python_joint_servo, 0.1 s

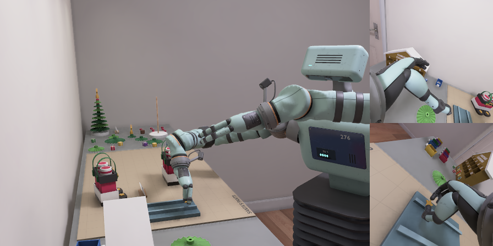R joints 51 71 -24 99 115 -79 -2, 567 -286 45, -1 0 -100, 59 81 0, 9, tips 15 24 90, 15 53 92, 5 37 57. L joints 123 51 -83 84 90 -35 115, 671 -61 330, 8 -89 -46, -99 -10 2, 81, tips 13 20 98, 18 -99 98, 3 -99 100. Torso joints 124. Base. Camera 1331 544 539, -66 -72 -20, -73 68 -3
right.servo_j([0.894, 1.244, -0.412, 1.728, 2.005, -1.385, -0.029])
right.gripper.move(0.009)
right.move_thumb(0.015, 0.024, 0.090)
right.move_index(0.015, 0.053, 0.092)
right.move_middle(0.005, 0.037, 0.057)
left.servo_j([2.147, 0.886, -1.440, 1.462, 1.570, -0.605, 2.010])
left.gripper.move(0.081)
left.move_thumb(0.013, 0.020, 0.098)
left.move_index(0.018, -0.099, 0.098)
left.move_middle(0.003, -0.099, 0.100)
torso.move(0.124)
base.move(0.000, 0.000, 0.000)

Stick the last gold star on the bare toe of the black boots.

right.servo_j([0.783, 1.375, -0.326, 1.889, 1.971, -1.298, 0.032])
right.gripper.move(0.006)
right.move_thumb(0.014, 0.025, 0.089)
right.move_index(0.015, 0.050, 0.090)
right.move_middle(0.005, 0.037, 0.056)
left.servo_j([2.148, 0.887, -1.440, 1.466, 1.567, -0.606, 2.014])
left.move_thumb(0.013, 0.021, 0.098)
left.move_middle(0.003, -0.099, 0.099)
